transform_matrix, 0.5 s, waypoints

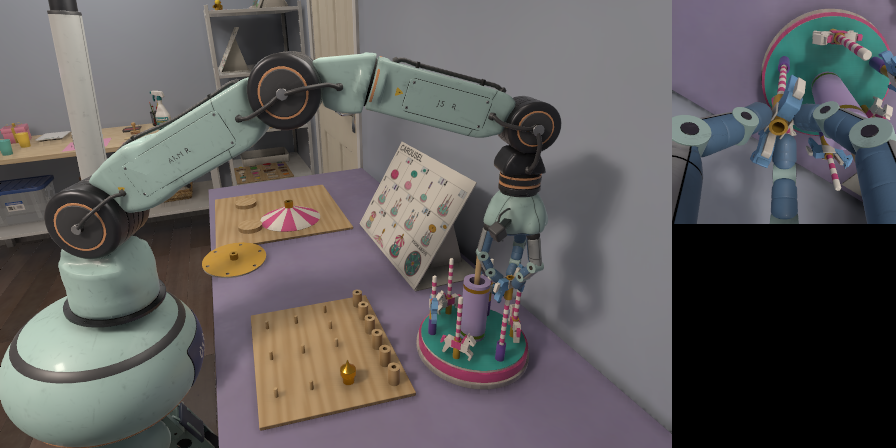R 624 -213 217, 0 -3 -100, -13 99 -3, 17, tips 0 -18 147, 14 8 147, -13 8 147. Base. Camera 198 -738 616, 22 88 -42, 96 -27 -5
matrix: -0.991 -0.130 -0.004 0.624 -0.130 0.991 -0.032 -0.213 0.008 -0.031 -0.999 0.217; gripper: 0.017; thumb: 0.000 -0.018 0.147; index: 0.014 0.008 0.147; middle: -0.013 0.008 0.147
base: 0.000 0.000 0.000

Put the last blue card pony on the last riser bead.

matrix: -0.992 -0.130 -0.002 0.624 -0.130 0.991 -0.032 -0.214 0.007 -0.032 -0.999 0.173; gripper: 0.014; thumb: 0.000 -0.016 0.146; index: 0.012 0.006 0.146; middle: -0.012 0.007 0.146
